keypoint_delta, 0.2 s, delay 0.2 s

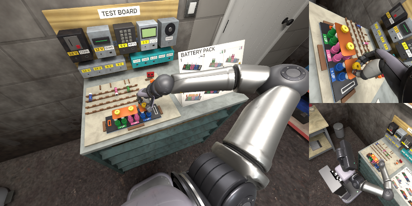R -51 438 333, 0 100 0, -79 0 62, 17, tips 13 24 104, 20 55 105, 5 53 105, -9 34 52. Base. Head -25 52. Camera 1385, 0 79 61, 100 0 0

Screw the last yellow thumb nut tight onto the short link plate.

R500500501473499498526499497t500508498i499495499m500496498r500500498 B500500500
